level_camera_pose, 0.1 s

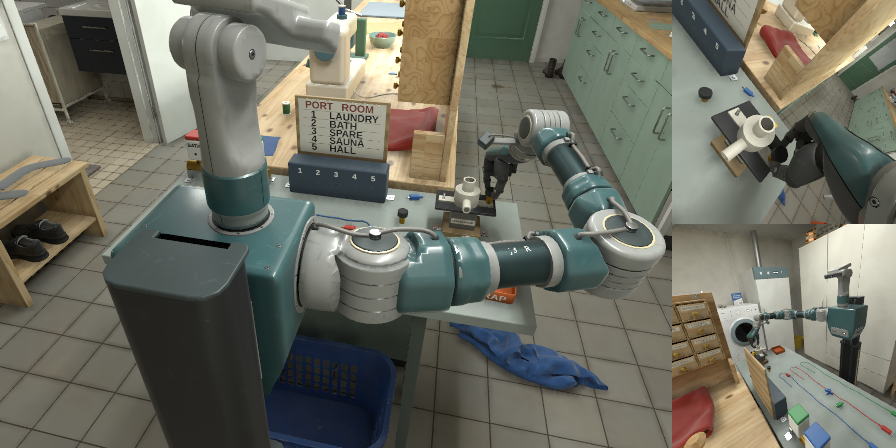R 362 550 914, 0 100 1, -14 0 99, 13, tips 17 27 124, 16 68 125, 6 43 67, -10 41 59, -22 40 54. Base. Camera 1558, 0 58 82, 100 0 0
R590637479500600501486500599013t500500500i500500500m500500500r500500500l500500500 B500500500

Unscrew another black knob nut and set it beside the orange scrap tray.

R591638479499600500527500596012i500499500
